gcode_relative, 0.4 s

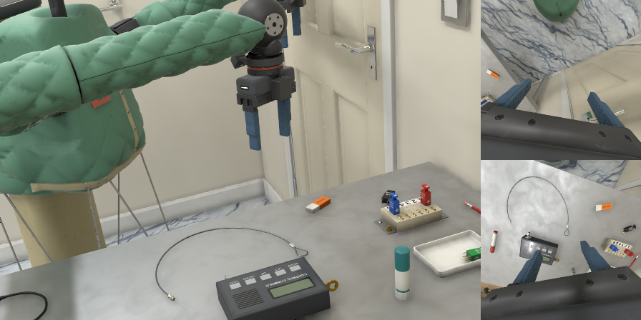R 721 -319 245, -1 -7 -100, 37 93 -6, 74. L 613 192 300, 0 0 -100, 0 100 0, 110. Camera 1084 -1273 673, -37 83 -42, 93 36 -12

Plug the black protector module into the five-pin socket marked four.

T1 G91 G1 X49.8 Y70.8 Z-35.7 A-2.4 B-1.4 C-16.4 S56.0
T2 G91 G1 X-0.4 Y1.0 Z0.0
